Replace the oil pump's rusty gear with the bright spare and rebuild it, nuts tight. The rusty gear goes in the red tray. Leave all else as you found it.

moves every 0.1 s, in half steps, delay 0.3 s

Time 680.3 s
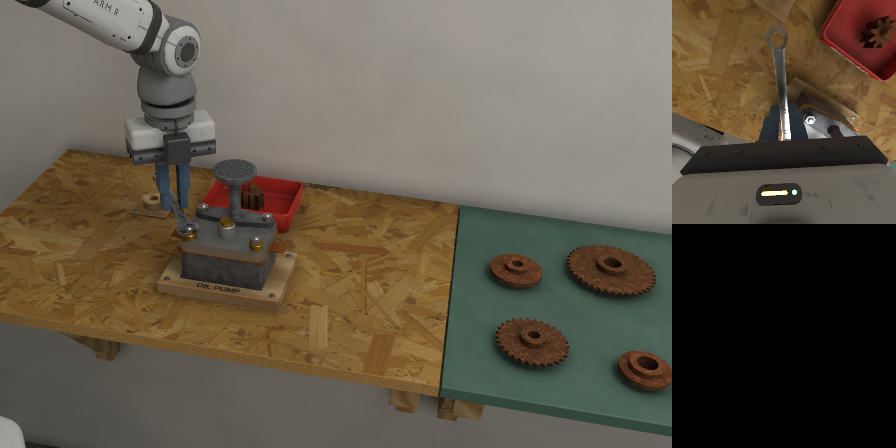C533 R450652494499600499591501542013e405547427

R483490519
R486484516
R489482511500498500500
R489486505500486500500
R485494500502470499500
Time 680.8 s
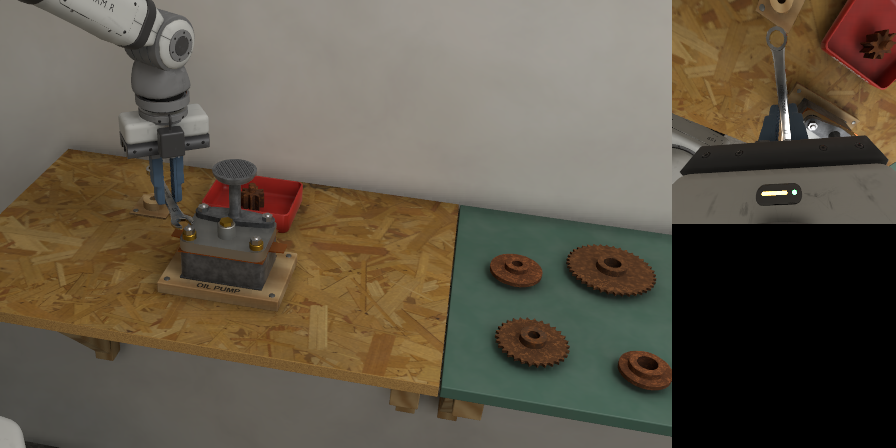C533 R447651497499600499591501542013e404547428

R479498491500448500500
R473498485500426500500
R473500478500414500500
R478500473501410502500
R485500469501410502500
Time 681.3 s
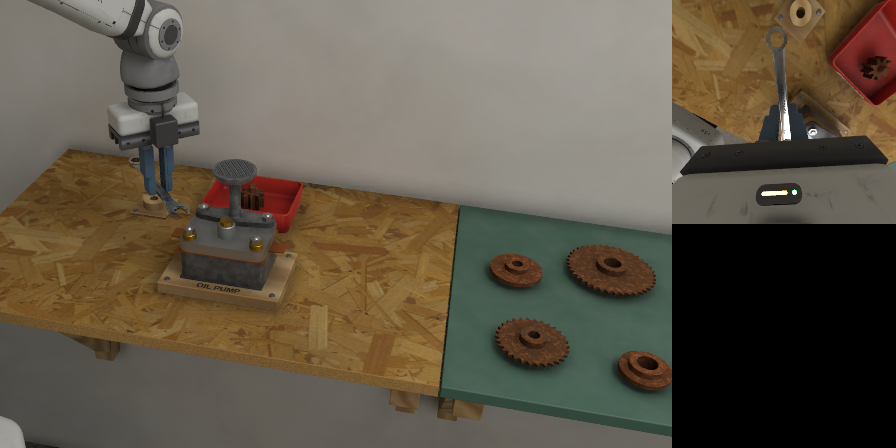C533 R443649497499600499576501565013e401546426

R493500467500410500500
R500502471500422500500
R504506478500440500500
R510514491500466500500
R510518499
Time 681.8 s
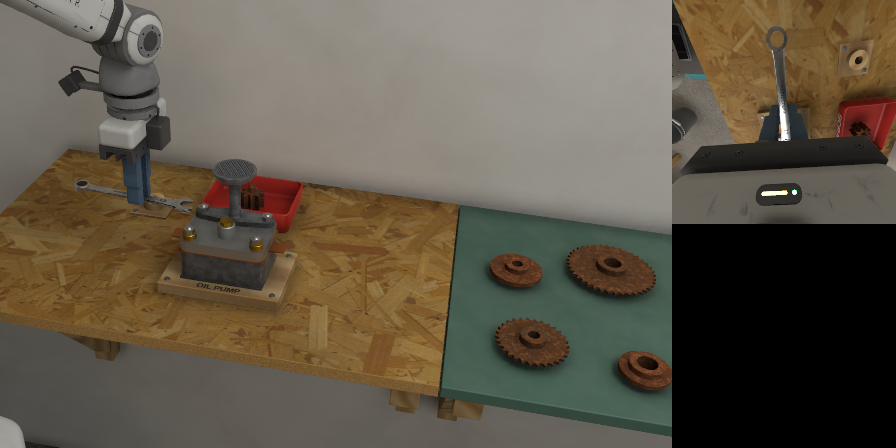C533 R439649490499600500506500600013e398544420

R507514502500498500500
hold
hold
hold
hold
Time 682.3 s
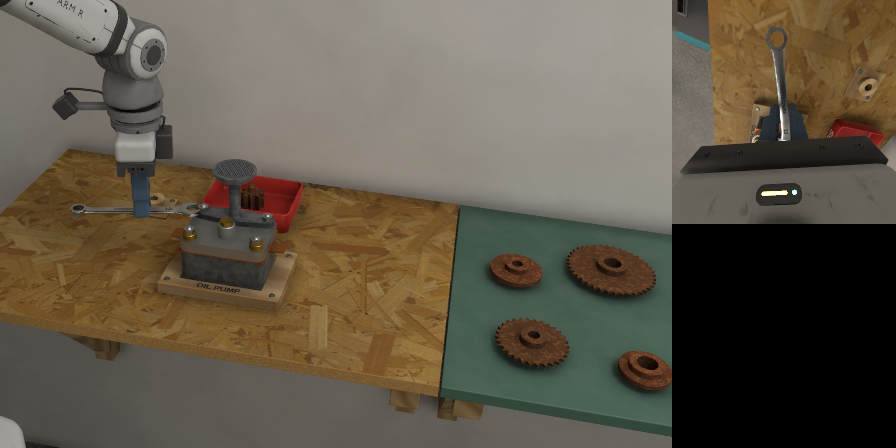C533 R441652488499600500485500599013e399545421

R501498504
R504498507500502500500
R506500507
R509500504500502500500
R512500505
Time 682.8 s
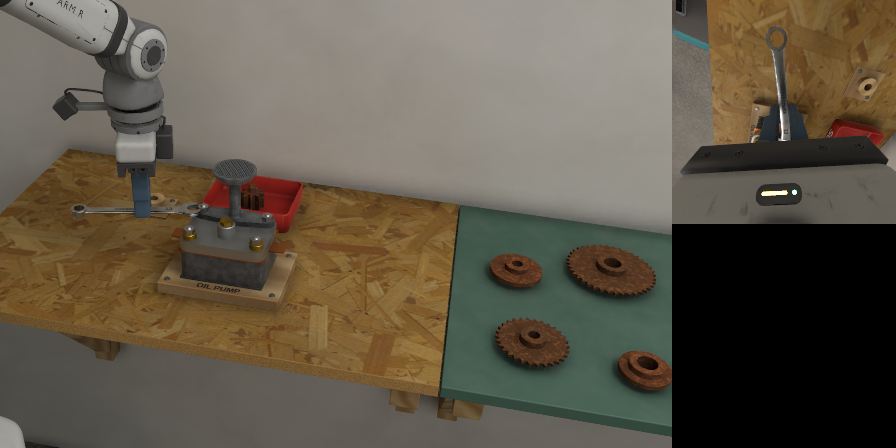C533 R441652489499600500485500599013e399545421

R502500499500500500500
R502500499
hold
hold
hold
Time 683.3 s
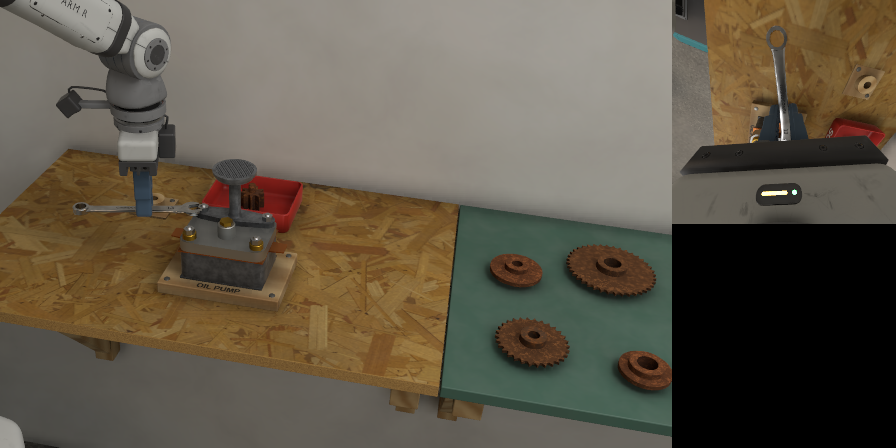C533 R441652489498600500486500599013e399545422

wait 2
R502498501
R505498503
R507500504
R509500504
R509500504
R509500504
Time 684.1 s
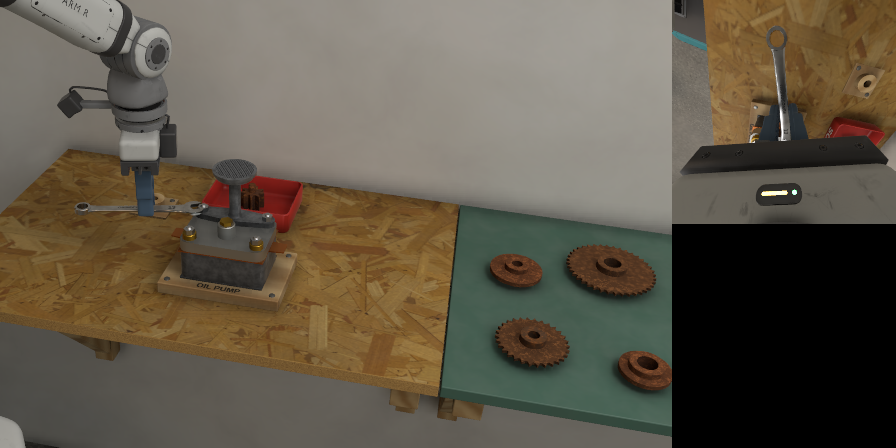C533 R442652490498600499486500599013e400545422

R507500502
hold
hold
R498498507499510498500
R498498515499524498500
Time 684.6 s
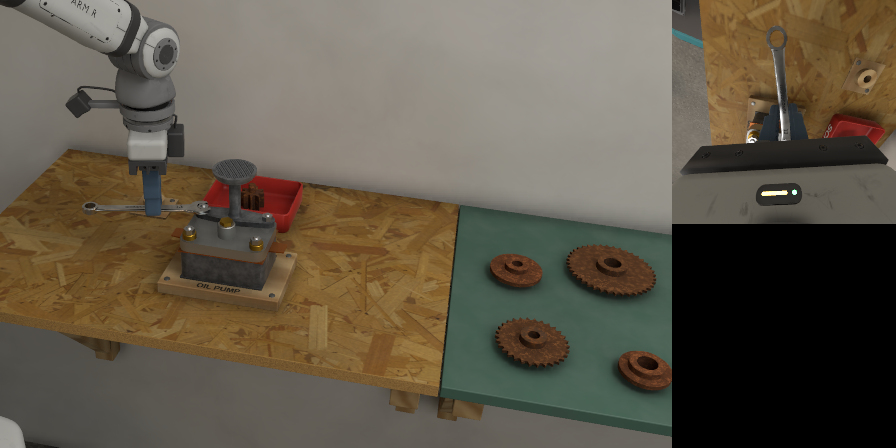C533 R444652491498600499486500599013e401546423

R498500523500536500500
R502500529502542501500
R502498531502546501500
R507498531502548499500
R509498533502548499500
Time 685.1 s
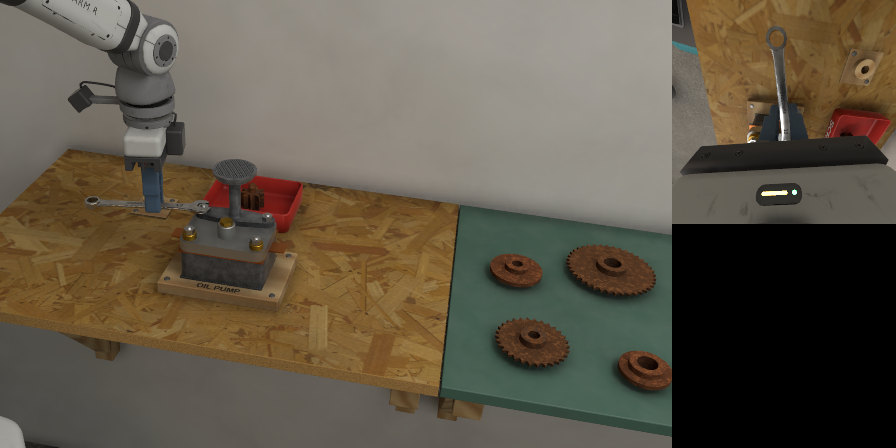C533 R444652494499600499505501600013e402546426

R513498532502548499500
R515498533502548499500
R519498532502548499500
R523498531504548499500
R524498529504548499500
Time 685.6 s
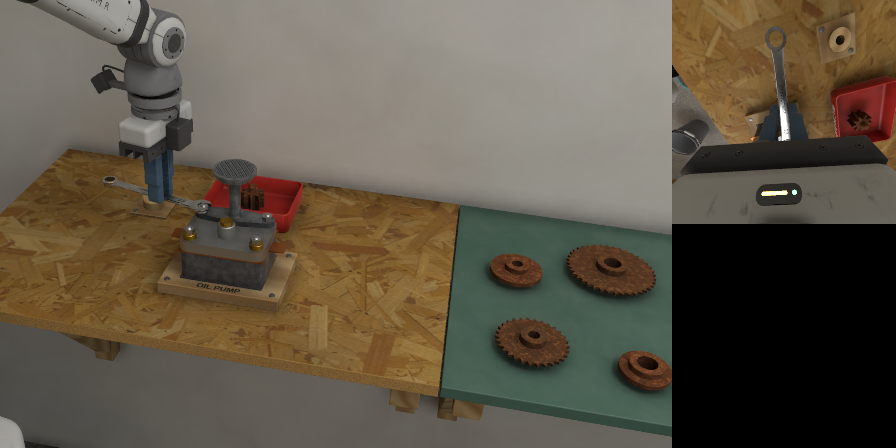C533 R445652500499600498545502589013e405548432

R528498527503548497500
R532498524503548497500
R534498524503548497500
R537498521503548497500
R540498518503548497500
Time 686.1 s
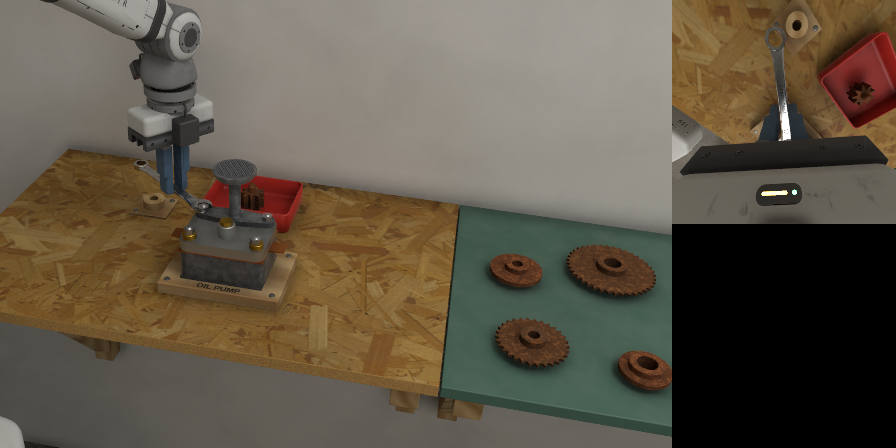C533 R449652506498600498578503563013e408551436

R542498515503548497500
R544498511501550496500
R546498508501550496500
R547498504501550496500
R548498499500546494500
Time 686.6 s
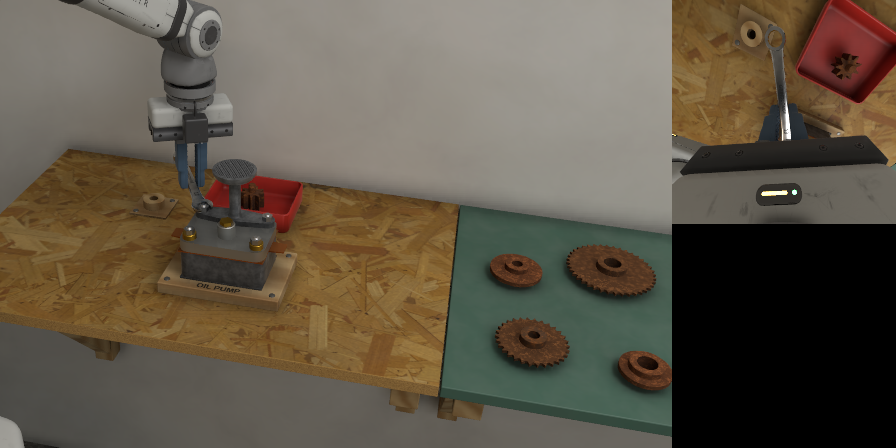C533 R455652509497600499596503526013e412553440

R543498497500538494500
R536498496500528494500
R530498496
hold
R524498496500504494500
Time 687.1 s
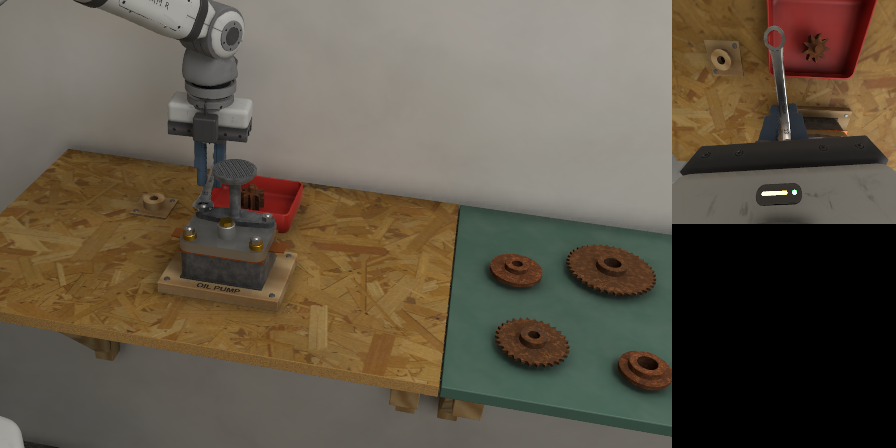C533 R461652510496600499599504489013e415555441

hold
R522498496
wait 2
R518498497500498494500
R512498497500496494500
R506498498500492494500
R499498498501490496500
